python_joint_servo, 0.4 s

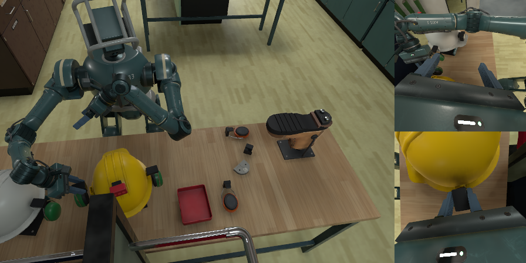R joints 78 31 -52 71 -83 102 -60, 541 -139 210, -10 50 -86, 98 21 0, 32. L joints 79 6 -41 115 -103 88 -6, 347 -110 370, 16 -79 -59, -93 7 -35, 92. Torso joints 319. Base. Camera 1004 187 1087, -60 13 -79, 16 99 4
right.servo_j([1.354, 0.534, -0.907, 1.248, -1.443, 1.781, -1.051])
right.gripper.move(0.032)
left.servo_j([1.374, 0.112, -0.718, 2.005, -1.795, 1.532, -0.107])
left.gripper.move(0.092)
torso.move(0.319)
base.move(0.000, 0.000, 0.000)

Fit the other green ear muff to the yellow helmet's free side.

right.servo_j([1.339, 0.522, -0.918, 1.268, -1.453, 1.762, -1.033])
right.gripper.move(0.000)
